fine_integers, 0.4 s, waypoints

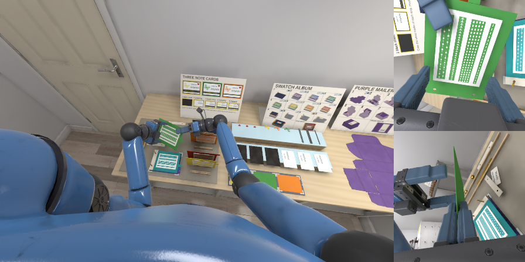R 494 192 200, -22 92 -33, 55 -16 -82, 5. L 471 286 196, 56 -19 -81, -78 22 -59, 94. Base. Head 11 57. Camera 98 14 860, 53 11 -84, 20 -98 0
49434,19225,19976,-17734,-7114,-1954,520,47135,28593,19634,-16142,21586,-7171,9369,0,0,0,1994,9992

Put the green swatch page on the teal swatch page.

49435,19223,19948,-17727,-7112,-1953,19,48222,28361,18179,-15999,21582,-7625,9369,4,-10,-3,1981,9994
